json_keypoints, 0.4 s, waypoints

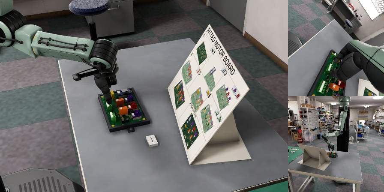R 406 -175 70, 12 -4 -99, 11 99 -2, 15, tips 19 33 148, 21 80 150, 8 54 76, -14 51 68. Base. Camera 160 -1238 819, 28 77 -57, 93 -36 -4
{"arm": {"points": [391.4, -170.9, 189.4, 404.3, -192.6, 70.7, 408.2, -157.7, 70.0], "thumb": [19.0, 33.0, 147.7], "index": [21.1, 80.2, 150.2], "middle": [8.3, 54.3, 76.2], "ring": [-13.5, 51.4, 67.7]}, "base": [0.0, 0.0, 0.000]}

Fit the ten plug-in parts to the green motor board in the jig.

{"arm": {"points": [365.9, -153.0, 258.7, 361.1, -177.4, 139.1, 381.2, -136.6, 138.6], "thumb": [19.0, 25.1, 148.8], "index": [20.1, 87.1, 150.2], "middle": [8.3, 52.4, 87.5], "ring": [-13.5, 49.2, 76.7]}}
